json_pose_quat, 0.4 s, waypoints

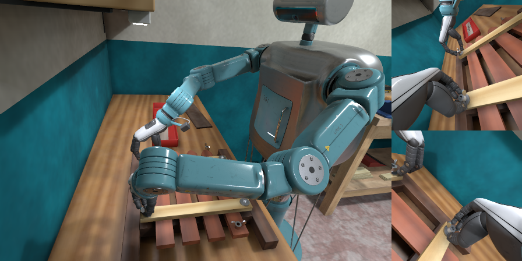R 608 49 87, 4 2 -100, 100 6 4, 19, tips 15 28 124, 22 65 126, 4 61 125. L 618 261 87, 0 0 -100, -37 93 0, 20, tips 16 -28 124, 21 -65 126, 4 -61 124. Base. Camera 614 654 520, -24 -85 -47, -97 23 8
{"right": {"position": [0.608, 0.049, 0.087], "rotation": [0.009, 0.684, 0.729, 0.019], "gripper": 0.019, "thumb": [0.015, 0.028, 0.124], "index": [0.022, 0.065, 0.126], "middle": [0.004, 0.061, 0.125]}, "left": {"position": [0.618, 0.261, 0.087], "rotation": [0.000, -0.191, 0.982, -0.001], "gripper": 0.020, "thumb": [0.016, -0.028, 0.124], "index": [0.021, -0.065, 0.126], "middle": [0.004, -0.061, 0.124]}, "base": [0.000, 0.000, 0.000]}

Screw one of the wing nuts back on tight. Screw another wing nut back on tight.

{"right": {"position": [0.640, 0.072, 0.090], "rotation": [0.001, 0.684, 0.730, 0.001], "gripper": 0.037, "thumb": [0.016, 0.021, 0.124], "index": [0.022, 0.073, 0.125], "middle": [0.004, 0.073, 0.125]}, "left": {"position": [0.641, 0.236, 0.089], "rotation": [0.001, -0.190, 0.982, -0.001], "gripper": 0.036, "thumb": [0.015, -0.021, 0.124], "index": [0.021, -0.073, 0.125], "middle": [0.004, -0.072, 0.125]}}
